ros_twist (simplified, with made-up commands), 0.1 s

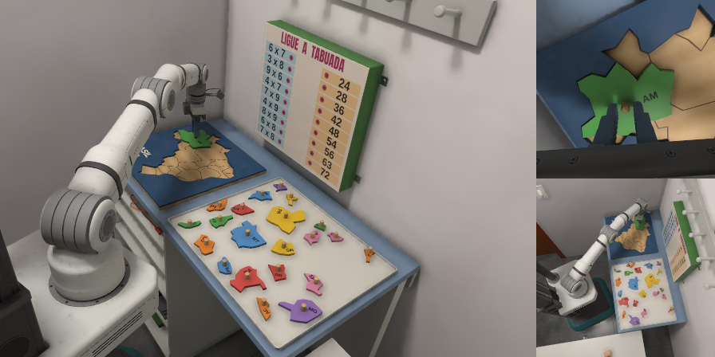R 747 312 807, 0 -1 -100, -58 -81 1, 19. Camera -298 -617 1580, 71 41 -57, 56 -82 10

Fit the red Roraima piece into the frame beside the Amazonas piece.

twist: {linear: {x: -0.057, y: -0.089, z: 0.081}, angular: {x: 0.01, y: 0.00, z: -0.17}}
gripper: {position: 0.019}
